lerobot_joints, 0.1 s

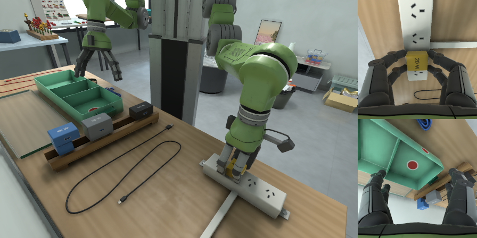R joints -1 -57 40 129 143 118 40, 294 -182 133, 29 6 -96, -19 98 0, 126, tips 18 -74 147, 18 74 147, -18 74 147, -18 -74 147. L joints 19 -2 46 56 138 121 -87, 505 347 54, 3 1 -100, 90 -43 2, 42, tips 19 28 146, 18 -30 146, -18 -28 145, -18 29 146. Torso joints 748. Base. Camera 855 276 416, -80 -20 -57, -28 96 6
{"right_j1.pos": -0.7, "right_j2.pos": -56.5, "right_j3.pos": 40.1, "right_j4.pos": 129.1, "right_j5.pos": 143.0, "right_j6.pos": 118.3, "right_j7.pos": 40.4, "right_grip.pos": 100, "right_thumb_x.pos": 18.4, "right_thumb_y.pos": -73.8, "right_thumb_z.pos": 146.7, "right_index_x.pos": 18.4, "right_index_y.pos": 73.7, "right_index_z.pos": 146.7, "right_middle_x.pos": -18.4, "right_middle_y.pos": 73.7, "right_middle_z.pos": 146.7, "right_ring_x.pos": -18.4, "right_ring_y.pos": -73.7, "right_ring_z.pos": 146.7, "left_j1.pos": 19.3, "left_j2.pos": -2.0, "left_j3.pos": 45.7, "left_j4.pos": 56.1, "left_j5.pos": 138.1, "left_j6.pos": 121.4, "left_j7.pos": -86.8, "left_grip.pos": 33, "left_thumb_x.pos": 19.1, "left_thumb_y.pos": 27.9, "left_thumb_z.pos": 145.5, "left_index_x.pos": 18.4, "left_index_y.pos": -30.3, "left_index_z.pos": 145.7, "left_middle_x.pos": -18.4, "left_middle_y.pos": -28.5, "left_middle_z.pos": 145.1, "left_ring_x.pos": -18.4, "left_ring_y.pos": 29.2, "left_ring_z.pos": 145.9, "t1.pos": 747.7, "forward.pos": 0.0, "left.pos": 0.0, "turn_left.pos": 0.0}

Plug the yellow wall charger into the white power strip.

{"right_j1.pos": -0.6, "right_j2.pos": -56.6, "right_j3.pos": 40.1, "right_j4.pos": 129.1, "right_j5.pos": 143.0, "right_j6.pos": 118.3, "right_j7.pos": 40.4, "right_grip.pos": 100, "right_thumb_x.pos": 18.4, "right_thumb_y.pos": -73.8, "right_thumb_z.pos": 146.7, "right_index_x.pos": 18.4, "right_index_y.pos": 73.6, "right_index_z.pos": 146.7, "right_middle_x.pos": -18.4, "right_middle_y.pos": 73.6, "right_middle_z.pos": 146.7, "right_ring_x.pos": -18.4, "right_ring_y.pos": -73.6, "right_ring_z.pos": 146.7, "left_j1.pos": 19.3, "left_j2.pos": -2.1, "left_j3.pos": 45.9, "left_j4.pos": 56.2, "left_j5.pos": 138.0, "left_j6.pos": 121.6, "left_j7.pos": -86.9, "left_grip.pos": 36, "left_thumb_x.pos": 19.1, "left_thumb_y.pos": 30.9, "left_thumb_z.pos": 145.5, "left_index_x.pos": 18.4, "left_index_y.pos": -32.3, "left_index_z.pos": 145.7, "left_middle_x.pos": -18.4, "left_middle_y.pos": -30.5, "left_middle_z.pos": 145.1, "left_ring_x.pos": -18.4, "left_ring_y.pos": 32.2, "left_ring_z.pos": 145.9, "t1.pos": 747.7, "forward.pos": 0.1, "left.pos": 0.0, "turn_left.pos": 0.0}
